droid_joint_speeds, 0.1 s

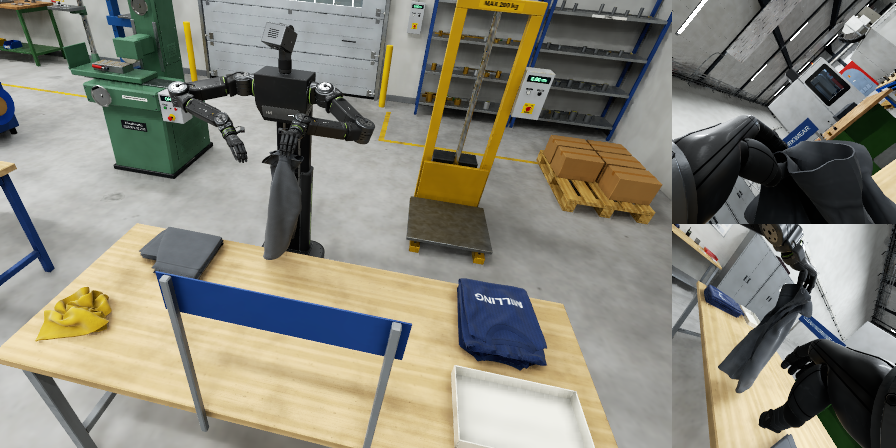R joints 80 60 -100 132 21 -32 63, 461 -72 366, 30 30 -91, 64 64 42, 60, tips 13 3 104, 18 75 105, 3 75 105, -11 76 102, -23 76 91. L joints 68 51 -66 117 2 -64 75, 635 180 516, 74 0 -67, -67 0 -74, 3, tips 11 -35 103, 16 -50 105, 3 -51 105, -10 -45 103, -23 -46 92. Torso joints 940. Base. Camera 1895 604 1155, -80 -13 -58, -21 98 7

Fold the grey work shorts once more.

[0.00, 0.00, 0.00, -0.02, 0.01, 0.02, -0.01, 0.26, 0.000, 0.000, 0.000, 0.000, 0.000, 0.000, 0.000, 0.000, 0.000, 0.000, 0.000, 0.000, 0.000, 0.000, 0.000, 0.00, -0.01, 0.00, -0.02, 0.00, 0.00, 0.00, 1.00, 0.000, 0.000, 0.000, 0.000, 0.000, 0.000, 0.000, 0.000, 0.000, 0.000, 0.000, 0.000, 0.000, 0.000, 0.000, 0.000, 0.000, 0.000, 0.00]
